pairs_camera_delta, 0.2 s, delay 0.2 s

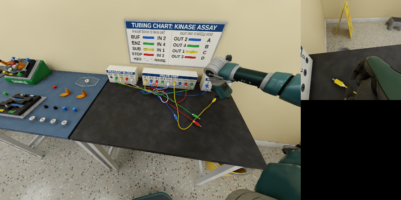R 386 -34 643, 9 27 96, 75 62 -24, 6, tips 18 32 106, 18 63 108, 6 43 72, -10 40 64, -21 39 58. Base. Head -12 46. Camera 526, 0 -69 -72

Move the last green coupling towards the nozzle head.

position x=-62 y=+13 z=-20 rotation rx=-5.3 ry=+25.3 rz=+26.5 grip=+5 thumb thumb_x=+0 thumb_y=-3 thumb_z=+0 index index_x=+0 index_y=+3 index_z=+0 middle middle_x=+0 middle_y=+0 middle_z=+2 ring ring_x=+0 ring_y=+0 ring_z=+2 little little_x=+0 little_y=+0 little_z=+1 | base forward=+0 left=+0 turn_left=+0.0
